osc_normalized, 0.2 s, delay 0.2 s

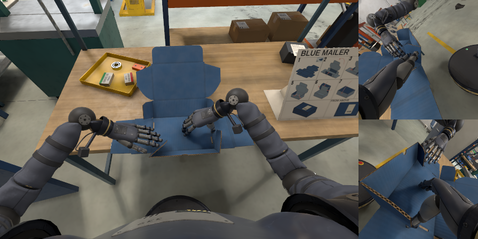R 429 -118 835, 1 3 -100, -1 100 3, 96, tips 15 -14 122, 21 106 124, 4 107 125, -12 107 121, -28 104 102. L 382 150 840, -3 -8 -100, 5 100 -8, 30, tips 56 -104 74, 26 -143 97, 3 -155 101, -18 -145 97, -40 -123 86. Base. Head -5 57. Camera 117 -6 1429, 54 -5 -84, -9 -100 0

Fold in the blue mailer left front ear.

[0.000, 0.000, 0.000, 0.000, 0.000, 0.000, -0.89, 0.000, 0.000, 0.000, 0.000, 0.000, 0.000, 0.000, 0.000, 0.000, 0.000, 0.000, 0.000, 0.000, 0.000, 0.000, -0.101, -0.032, 0.010, 0.033, 0.063, 0.028, 0.37, 0.000, 0.000, 0.000, 0.000, -0.006, -0.003, 0.000, 0.000, 0.000, 0.000, 0.000, 0.000, 0.000, 0.000, 0.000, 0.000, 0.000, 0.000, 0.000, 0.000]
